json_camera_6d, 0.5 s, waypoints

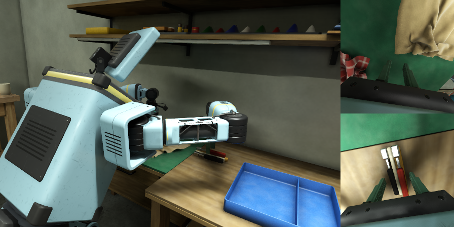R 207 180 1121, -4 96 26, 50 -21 84, 63. L -122 88 1326, -8 97 22, -37 18 -91, 32. Base. Camera 513, 5 -96 -27
{"right": {"position": [0.207, 0.180, 1.121], "rotation": [-0.865, -0.169, 0.472, 0.499, -0.208, 0.841], "gripper": 0.063}, "left": {"position": [-0.122, 0.088, 1.326], "rotation": [0.924, 0.158, -0.348, -0.373, 0.177, -0.911], "gripper": 0.032}, "base": [0.000, 0.000, 0.000]}

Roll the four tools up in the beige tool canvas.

{"right": {"position": [0.158, 0.140, 1.183], "rotation": [-0.899, -0.153, 0.411, 0.435, -0.193, 0.880], "gripper": 0.042}, "left": {"position": [-0.116, 0.096, 1.328], "rotation": [0.953, 0.130, -0.273, -0.294, 0.188, -0.937], "gripper": 0.032}, "base": [0.000, 0.000, 0.000]}
